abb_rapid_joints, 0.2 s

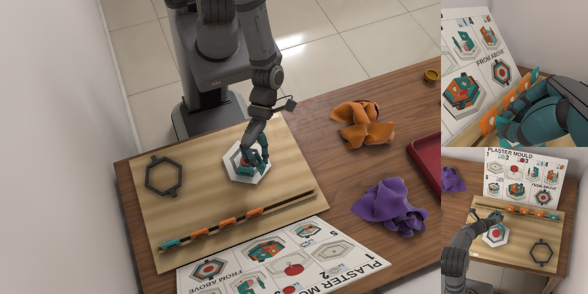R joints 13 13 21 136 65 -39 22, 504 -28 156, 69 18 -70, 25 -97 0, 5, tips 13 30 105, 18 47 106, 3 48 105. Torso joints 534. Base. Camera 729 -212 870, -39 12 -91, 32 95 -1
MoveAbsJ [12.8,13.1,21.1,135.9,65.0,-39.4,21.6], vmax, fine, tool0;
g_MoveTo 4.8;
Set_thumb [13.0,30.1,105.3];
Set_index [18.4,47.4,105.5];
Set_middle [2.9,47.6,105.1];
Set_torso [534.4];
Set_base [0.0,0.0,0.0];

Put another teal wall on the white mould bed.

MoveAbsJ [6.9,15.0,23.8,133.8,92.9,-56.6,18.4], vmax, fine, tool0;
g_MoveTo 0.0;
Set_thumb [13.8,38.9,102.7];
Set_index [17.9,42.6,103.9];
Set_middle [4.0,43.5,104.1];
Set_base [0.2,0.0,0.0];
